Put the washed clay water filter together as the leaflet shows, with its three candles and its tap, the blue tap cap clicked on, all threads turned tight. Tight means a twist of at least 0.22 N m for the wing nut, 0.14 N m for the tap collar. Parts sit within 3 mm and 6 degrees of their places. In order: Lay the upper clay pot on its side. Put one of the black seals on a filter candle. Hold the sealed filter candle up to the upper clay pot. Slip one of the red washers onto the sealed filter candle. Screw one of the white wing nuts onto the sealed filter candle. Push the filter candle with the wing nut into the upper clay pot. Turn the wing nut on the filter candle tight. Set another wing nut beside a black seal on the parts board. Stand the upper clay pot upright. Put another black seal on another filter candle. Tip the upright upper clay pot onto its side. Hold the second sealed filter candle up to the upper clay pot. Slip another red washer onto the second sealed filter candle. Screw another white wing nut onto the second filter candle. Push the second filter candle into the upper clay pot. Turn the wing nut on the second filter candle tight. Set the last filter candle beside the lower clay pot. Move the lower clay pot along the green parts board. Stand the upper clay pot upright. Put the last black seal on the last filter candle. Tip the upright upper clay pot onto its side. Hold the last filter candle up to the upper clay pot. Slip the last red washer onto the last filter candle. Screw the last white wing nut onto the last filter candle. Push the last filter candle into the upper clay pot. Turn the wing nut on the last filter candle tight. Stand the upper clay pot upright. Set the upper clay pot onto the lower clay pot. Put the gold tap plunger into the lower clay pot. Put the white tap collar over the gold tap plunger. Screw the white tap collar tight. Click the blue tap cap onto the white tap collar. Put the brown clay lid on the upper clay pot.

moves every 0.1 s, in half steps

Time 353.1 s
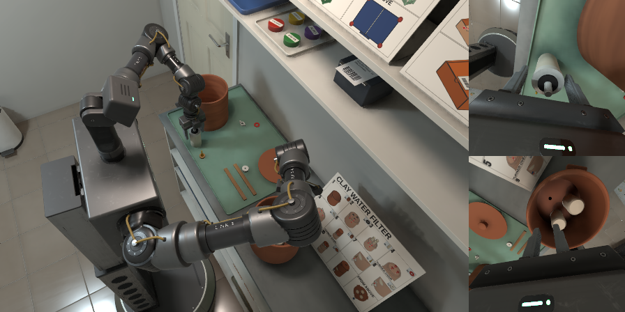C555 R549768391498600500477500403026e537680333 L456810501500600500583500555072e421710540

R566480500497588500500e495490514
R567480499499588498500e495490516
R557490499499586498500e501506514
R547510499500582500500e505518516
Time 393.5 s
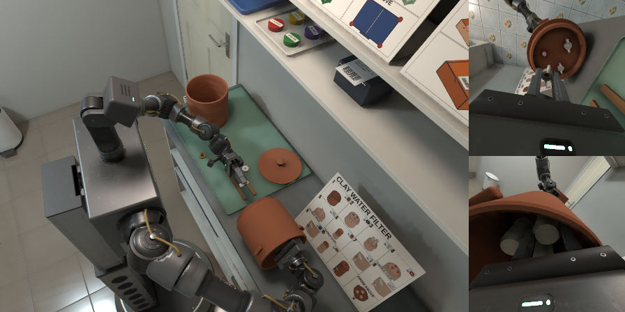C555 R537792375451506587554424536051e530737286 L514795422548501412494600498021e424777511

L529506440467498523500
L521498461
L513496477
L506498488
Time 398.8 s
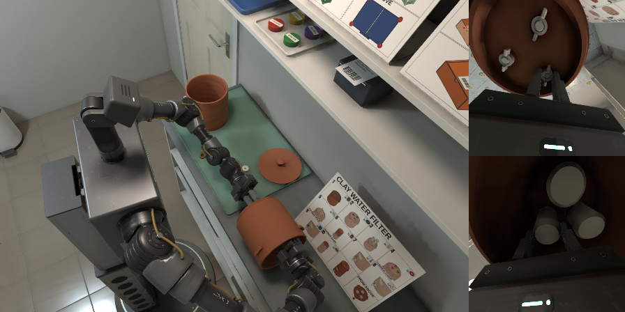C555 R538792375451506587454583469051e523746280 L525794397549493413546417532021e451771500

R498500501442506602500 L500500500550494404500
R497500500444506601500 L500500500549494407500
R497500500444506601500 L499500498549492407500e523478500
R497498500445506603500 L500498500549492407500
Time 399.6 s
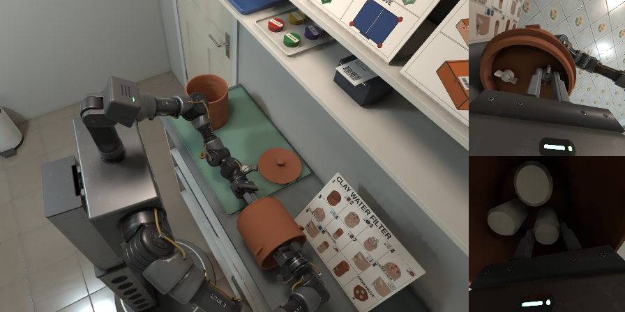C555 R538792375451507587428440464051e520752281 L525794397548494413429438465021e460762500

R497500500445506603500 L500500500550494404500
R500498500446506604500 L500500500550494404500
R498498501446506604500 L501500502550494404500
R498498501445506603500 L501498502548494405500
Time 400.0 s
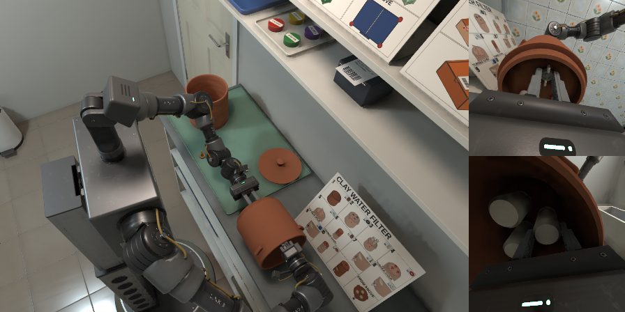C555 R538792375451507587487401501051e520757285 L526794397548493413413509451021e464758498

R497498500447506601500 L500498500548494408500e525480486
R497498500453506589500e499508506 L500498500542494417500
R499498498462504575500 L500498500536494432500
R499498498477502545500 L500498500521496459500
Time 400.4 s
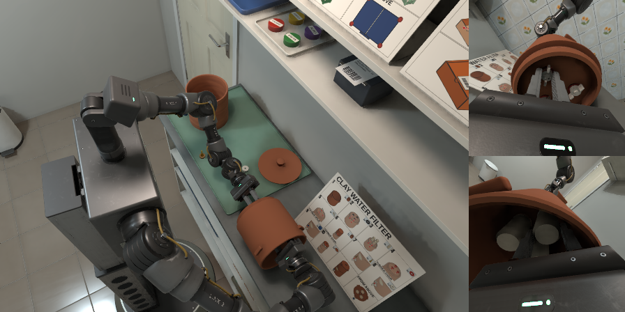C555 R538792375451506587547418533051e519759286 L526794397548493413438568461021e468755496

hold
R498498501
hold
L500500500
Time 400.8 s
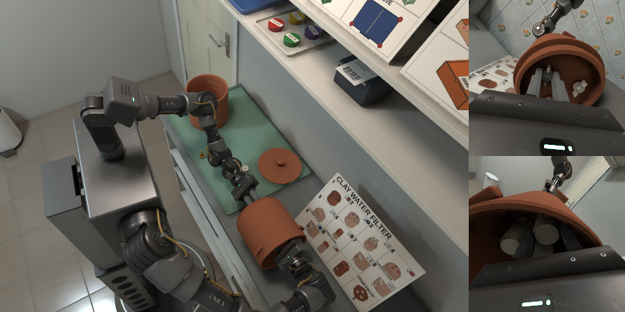C555 R538792375451506587554424536051e519760287 L526794397548493413443573463021e469754496

hold
hold
L500498500500498500526
hold
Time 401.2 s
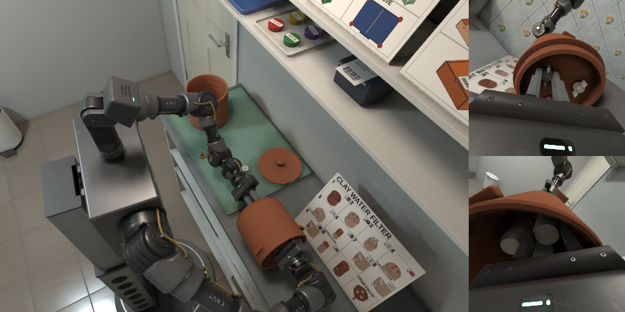C555 R538792375450506587554424536051e520759287 L526794397548493413443573463021e469755496

hold
hold
hold
R498498501509500483500 L498500501489502519500
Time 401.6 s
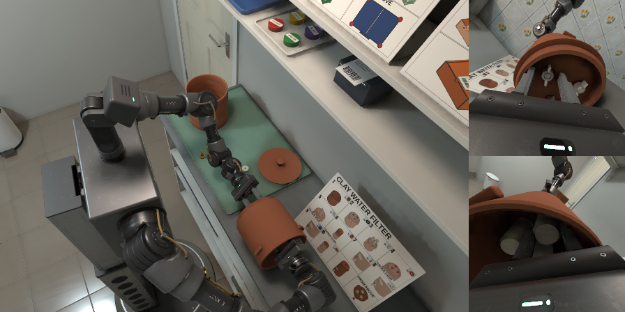C555 R538792375450506587553423536051e520759287 L526794397549493413443573463047e469755496

R498498501524498456500 L497502500476504544500
R499500498539496430500 L497502500462506569500
R500498500548494415500 L497500500455508585500e485514509
R500500500552492407500 L498498501449508595500
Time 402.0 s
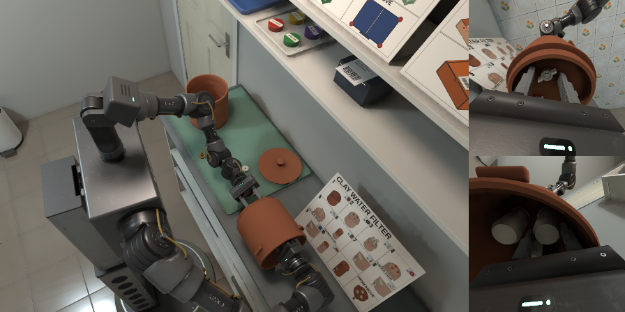C555 R538792375451506587515402515051e520757285 L526794397548493413419533452047e466757497

R500498500551492405500 L500498500449508597500
R500498500554494403500 L498500501447508599500
R498498501555494405500 L497500500449508597500e478520507
R499498498554494406500 L497498500449508595500
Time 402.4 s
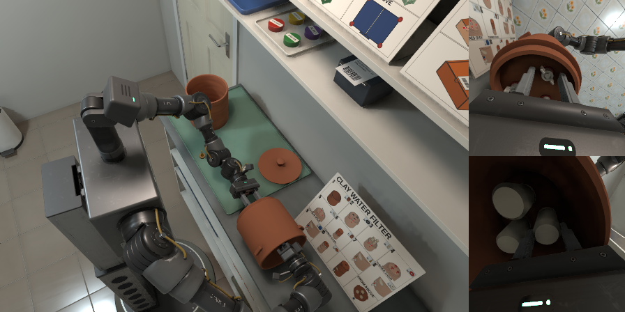C555 R538792375451506587452415479051e520754282 L525794397548493413419459459047e461762499

R500498500552492404500 L500498500449508597500
R500498500554492406500 L498500501449508597500e481520505
R500498500555492405500 L498498501449506597500
R500498500554494406500 L497498500449506595500
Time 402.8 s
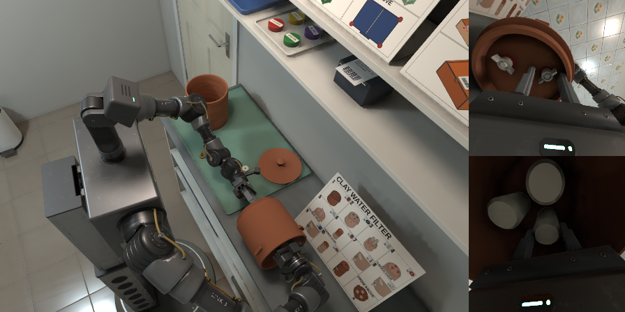C555 R538792375450506587415476453051e522750281 L525794397548493413465407488047e457766500

R497498500552494404500 L499498498448508596500
R497498500554494403500e507476492 L499498498449508597500e482518499
R500498500554492403500 L500498500449508597500
R500498500554492406500 L501498502449508597500
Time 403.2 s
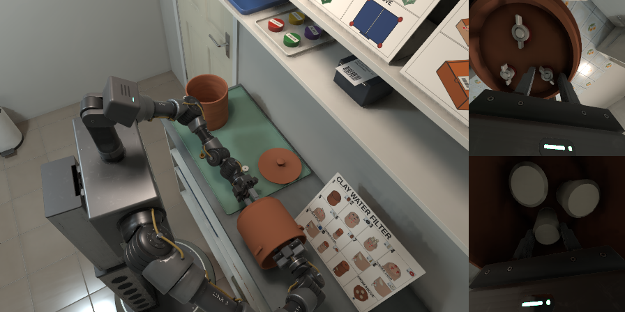C555 R538792375451506587426550455051e523746280 L525794397548493413531408524047e452770500

R497498500554492406500 L502498503448508596500
R500498500554494406500 L500500503449508595500e482518496
R500498500554494403500 L498500501449508597500
R500498500554492403500 L500498500447508599500
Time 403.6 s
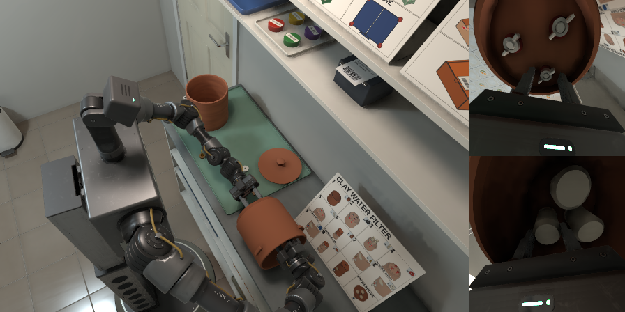C555 R538792375451506587479596481051e524743280 L525794397548493413579460547047e448774499

R498498501552492404500 L500500500449508597500
R498498501549494412500 L500500500453508589500e484518492
R498500501543496424500 L500500500459506577500
R500498500529496450500 L500498500472504552500
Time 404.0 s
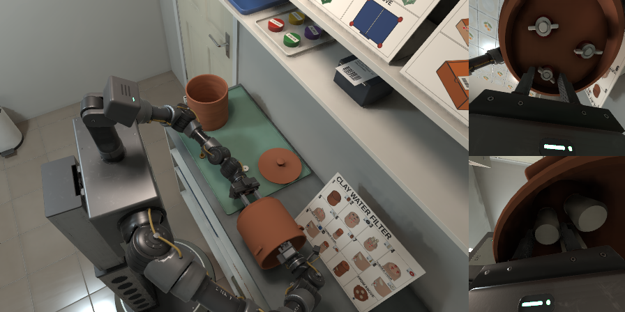C555 R538792376451506587538591515051e526741281 L526794397548493413585529545047e444778497

R499498498515498476500
R500498500
L500500500500500500500
hold
hold
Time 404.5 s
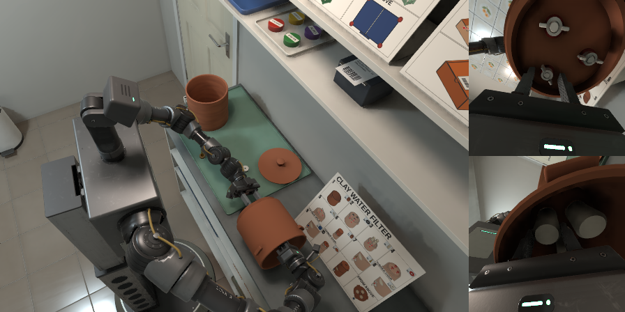C555 R538792376451506587548585521051e526740281 L526794397548493413581541542047e444779497

L498500501500500500460
L498500501500500500460
L498500501500500500460
L500500500500500500460
L500500500500500500469
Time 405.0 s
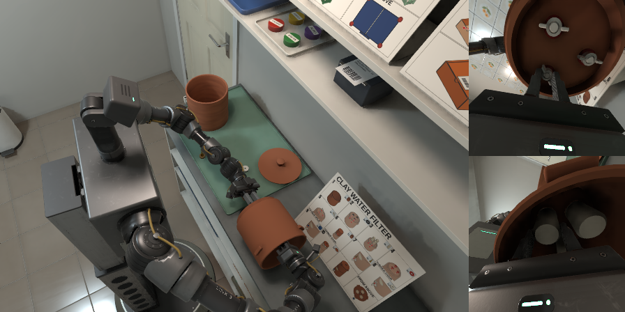C555 R538792376451506587547585521051e526740281 L526794397548493413581541542021e444779497

hold
R497500500496500508500
R497500500483502533500
R497500500468504560500
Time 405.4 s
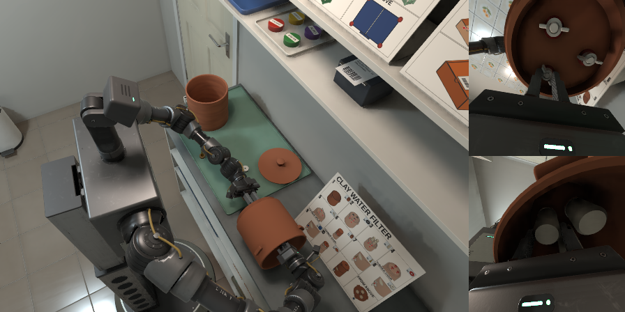C555 R538792375451506587535593513051e525741280 L526794397548493413581541542021e444779497

R500498500455504583500 L500498500
R500498500448506596500
R498500501445506603500
R497500500445506603500
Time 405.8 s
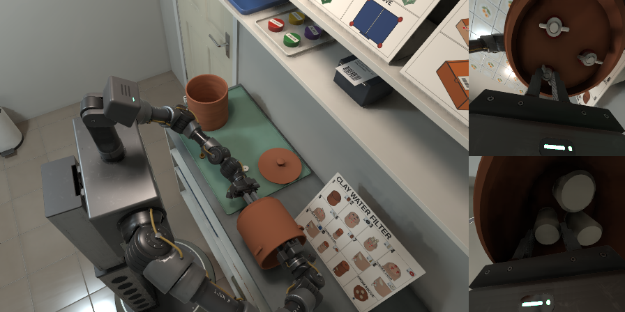C555 R538792376451506587480596482051e524743280 L526794397548493413581541542021e444779497

R497500500445506603500
R499498498445506603500
R497500500447506601500
R497498500447506601500
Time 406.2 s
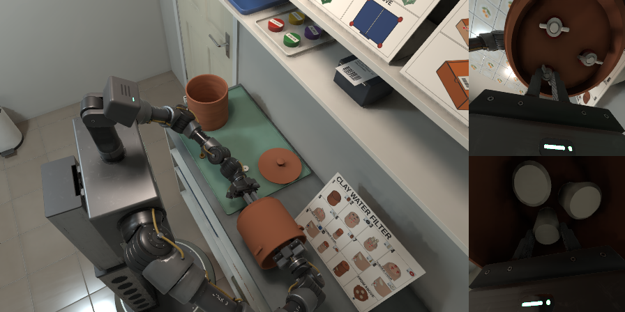C555 R538792375451506587420537452051e522747280 L526794397548494413581541542021e444779497

R497498500445506603500
R499498498447506601500 L500498500
R499498498447506601500
R500498500447506601500e499512508
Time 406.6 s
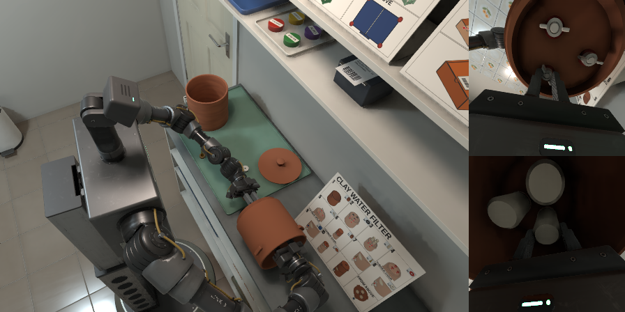C555 R538792375451507587417468455051e521751281 L526794397548494413581541542021e444779497

R498498501447506601500
R497498500447506601500 L500500500
R497498500445506603500
R497498500445506603500
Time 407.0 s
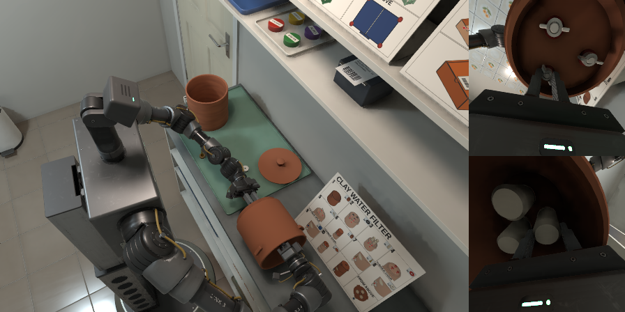C555 R538792375450507587469406490051e520754282 L526794397548493413581541542021e444779497

R498498501447506601500
R500498500445508603500
R500498500445508603500
R497498500449508597500 L500500500504498492500
